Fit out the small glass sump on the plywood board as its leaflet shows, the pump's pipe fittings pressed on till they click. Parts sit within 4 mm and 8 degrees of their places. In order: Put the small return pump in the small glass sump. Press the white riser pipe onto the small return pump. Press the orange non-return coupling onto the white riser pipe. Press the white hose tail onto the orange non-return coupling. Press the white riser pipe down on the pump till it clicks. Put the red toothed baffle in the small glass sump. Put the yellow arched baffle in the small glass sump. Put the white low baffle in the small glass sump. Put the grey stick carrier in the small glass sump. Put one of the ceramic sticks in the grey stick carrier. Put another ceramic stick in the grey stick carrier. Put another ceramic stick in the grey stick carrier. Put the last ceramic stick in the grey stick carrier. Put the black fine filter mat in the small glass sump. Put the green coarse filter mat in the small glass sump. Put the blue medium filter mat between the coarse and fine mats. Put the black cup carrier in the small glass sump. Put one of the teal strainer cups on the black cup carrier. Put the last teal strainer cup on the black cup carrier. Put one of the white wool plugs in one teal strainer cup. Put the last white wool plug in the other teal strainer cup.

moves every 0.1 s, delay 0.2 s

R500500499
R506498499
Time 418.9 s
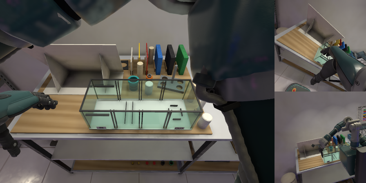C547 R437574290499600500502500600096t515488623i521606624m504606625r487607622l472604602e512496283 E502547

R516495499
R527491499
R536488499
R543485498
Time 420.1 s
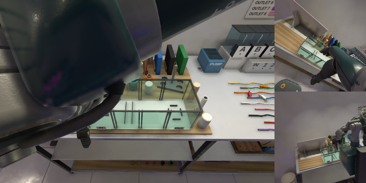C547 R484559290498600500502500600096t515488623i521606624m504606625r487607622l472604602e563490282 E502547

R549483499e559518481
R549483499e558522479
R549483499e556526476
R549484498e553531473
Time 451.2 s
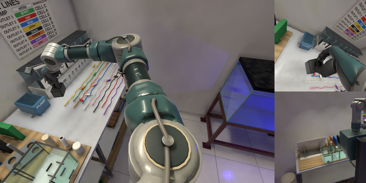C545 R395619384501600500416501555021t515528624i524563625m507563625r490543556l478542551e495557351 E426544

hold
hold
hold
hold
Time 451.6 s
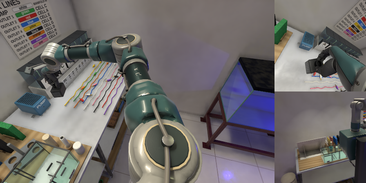C545 R395619384501600500416501555021t516528624i524563625m507563625r490543556l478542551e495557352 E426544

hold
E503500
E519502
Rt501522492i498491497m499487494 E546505
E580508
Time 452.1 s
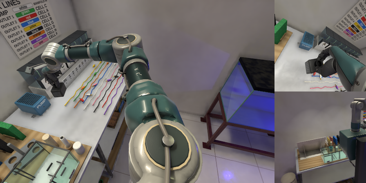C545 R398619386501600500417501556021t516528624i524563625m507563625r490543556l478542551e498557352 E427544

E611511
E636514
E651515
E655516
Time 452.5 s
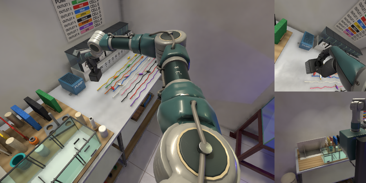C547 R467618415501600499446501584021t516528624i524564625m506563625r490543556l478542551e546556344 E450547

E647515
E629513
E602510
Rt500522493 E567506
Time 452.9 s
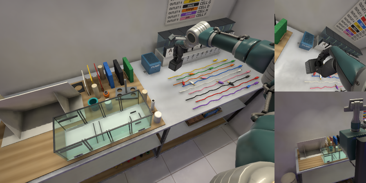C551 R583617400500600499506501600021t516528624i524564625m506563625r490543556l478542551e605555297 E486551

hold
hold
hold
hold
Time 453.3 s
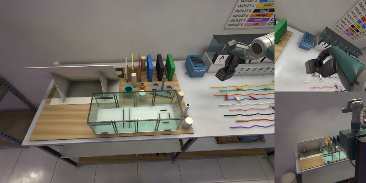C552 R619617378500600499529501596021t515528624i524564625m506563625r490543556l478542551e617554273 E500552

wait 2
R498498498
R493498496500498500500
R486498492500497500500
R477498488500494500500
R469498485500491500500
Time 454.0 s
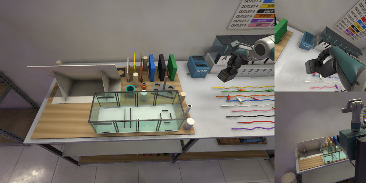C552 R618617377500600499527501596021t515528624i523563625m506563625r490543556l478542551e618554271 E500552

R461498481500487500500
R455498478500484500500
R455499478500482500500
R457499479500481500500
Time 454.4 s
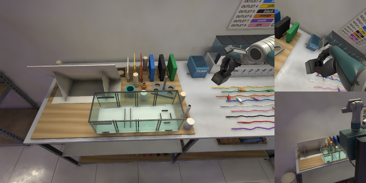C552 R605617370500600499513501599021t515528624i523563625m506563625r490543556l478542551e620555266 E500552

R459499481500481501500e503498495
R460498481500482501500
R461498481500482500500
R461499481500481500500
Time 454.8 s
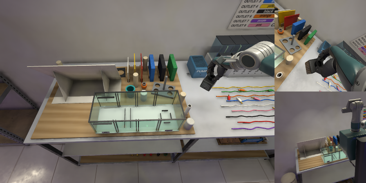C552 R587617362500600500486500599021t515528624i523563625m506563625r490543556l478542551e622555263 E500552

R461498482500481501500
R460498481499482501500
R460499481499482500500
R459500480500482500500i499491497m499486493
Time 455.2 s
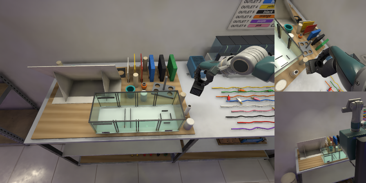C552 R572617355500600500460500591021t515528624i523563625m506563625r490543556l478542551e622555263 E500552

R458502480500482501500
R457507479500482501500e495499513
R460518481500482500500
R465529483500484500500
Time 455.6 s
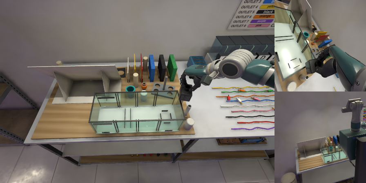C552 R554618347500600500437500578021t515528624i524563625m505563625r490543556l478542551e620556267 E500552

R478536489500488500500
R490537494500493501500
R498532498500497501500
R499525498500499500500
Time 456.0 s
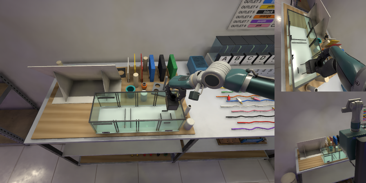C552 R543631342501600500422501563020t515528624i524563625m505563625r490543556l478542551e617560273 E500552

R499515499
R498509498e498500504
R499504499e499500502
hold
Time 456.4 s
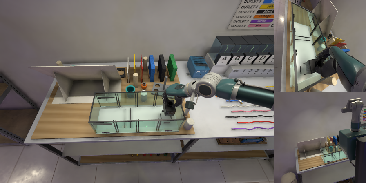C552 R543641341500600499421501561020t515528624i524563625m505563625r490543556l478542551e616563275 E500552

hold
hold
hold
hold
hold
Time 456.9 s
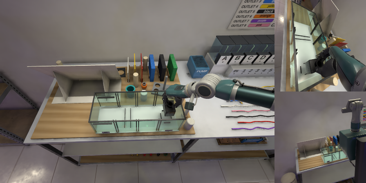C552 R543642342500600500421501562020t515528624i524563625m505563625r490543556l478542551e616562275 E500552

hold
R499499499
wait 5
R498499499
hold
hold
Rt500522493i499492498
hold
R499499498
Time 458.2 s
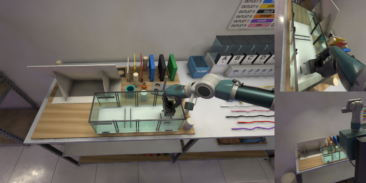C552 R543642342500600500421501562020t515528624i524563625m505563625r490543556l478542551e616562275 E500552

R499502498
R498505498500501500500
R498507498500502500500
R498508498
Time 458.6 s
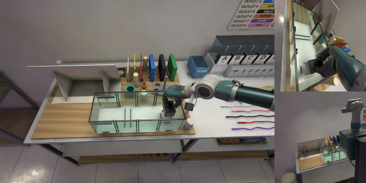C552 R542643341500600499422501562020t514528624i524563625m505563625r490543556l478542551e616563275 E500552

R499512498
R499517499
R499520499
R499520499
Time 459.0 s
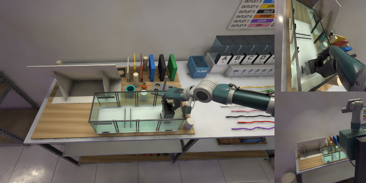C552 R542649341500600499422501563020t514528624i524563625m505563625r490543556l478542551e615565276 E500552

R499517499e496505505
R498513499e497504504
R498508499e498502503
R500507498
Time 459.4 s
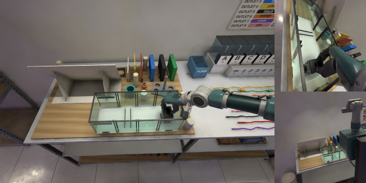C552 R542656342500600500422500563020t515528624i524563625m505563625r490543556l478542551e613568278 E500552

hold
Ri498490496
hold
hold
hold
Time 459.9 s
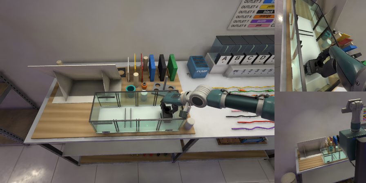C552 R542656342501600499422501563020t515529624i524564625m505563625r490543556l478542551e613568280 E500552

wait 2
R501503498
R501500498
R501495498
R500489497
R499478498
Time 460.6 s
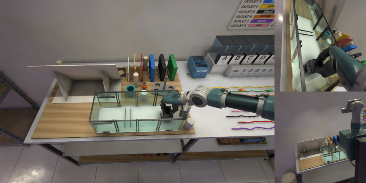C552 R543656342501600499422501563020t515528624i524564625m505563625r490543556l478542551e613567279 E500552

R498470498
R498474498
R499484498
R499491499
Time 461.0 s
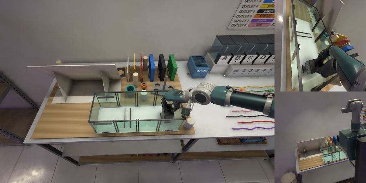C552 R542647341500600500422500563020t514528624i524563625m505563625r490543556l478542551e615564276 E500552

R498494499
R498496499
R499497499
hold
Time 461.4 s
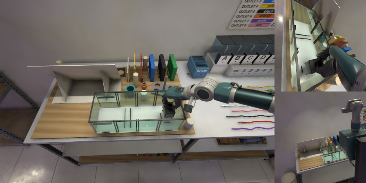C552 R542644341500600499422501563020t514528624i524563625m505563625r490543556l478542551e616563275 E500552

R499498499t502522493i498492498
hold
hold
hold
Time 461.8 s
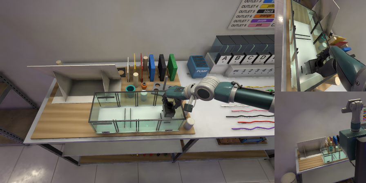C552 R543644341500600499422501563021t514528624i523563625m505563625r490543556l478542551e616563275 E500552

R498501499500501501500
R498505499
R499507499500502500500
R499509498500502500500
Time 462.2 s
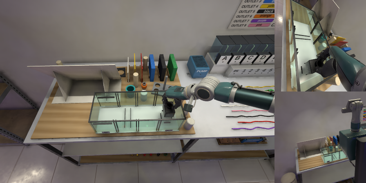C552 R542645341499600499423500564021t515528624i523564625m505563625r490543556l478542551e616564275 E500552

R498511498
R498514499
R499516499
R499517499e496505505
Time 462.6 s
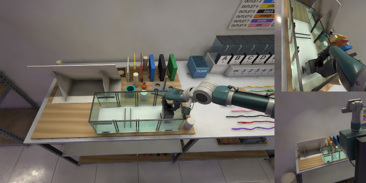C552 R542650341499600499424500565021t515528624i523564625m505563625r490543556l478542551e615566276 E500552

R499514499501500500500e496504505
R498511499
R499507498
R499505498
